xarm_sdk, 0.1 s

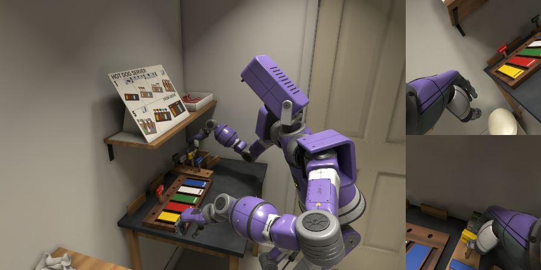R 452 -548 140, 18 30 -94, 86 -51 0, 8, tips 16 34 124, 18 58 126, 4 56 125, -12 53 121. L 505 147 142, 22 -13 -97, -84 48 -26, 25, tips 15 -27 124, 21 -67 125, 4 -67 126, -13 -67 122. Base. Camera 523 907 792, -9 -94 -34, -99 11 -2
right.set_servo_cartesian([452.2, -548.4, 139.6, -179.9, -20.1, 59.1])
right.set_gripper_position(70)
right.move_thumb(15.7, 34.0, 123.9)
right.move_index(18.4, 57.7, 126.0)
right.move_middle(4.1, 56.0, 125.0)
right.move_ring(-12.0, 53.1, 121.3)
left.set_servo_cartesian([504.6, 146.8, 142.4, -165.0, -0.3, -120.1])
left.set_gripper_position(220)
left.move_thumb(14.9, -26.8, 124.3)
left.move_index(21.2, -66.7, 125.3)
left.move_middle(3.6, -66.5, 125.6)
left.move_ring(-12.7, -67.0, 121.7)
base.move(0.0, 0.0, 0.0)

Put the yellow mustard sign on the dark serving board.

right.set_servo_cartesian([459.5, -531.5, 140.0, -179.9, -19.8, 60.4])
right.set_gripper_position(0)
right.move_thumb(17.8, 63.0, 111.6)
right.move_index(19.4, 37.1, 117.2)
right.move_middle(4.4, 49.9, 121.7)
right.move_ring(-12.1, 51.1, 120.6)
left.set_servo_cartesian([504.7, 146.8, 142.5, -165.0, -0.3, -120.1])
left.set_gripper_position(223)
left.move_thumb(14.9, -26.6, 124.3)
left.move_index(21.2, -66.2, 125.1)
left.move_middle(3.7, -66.4, 125.5)
base.move(0.0, -0.1, 0.0)
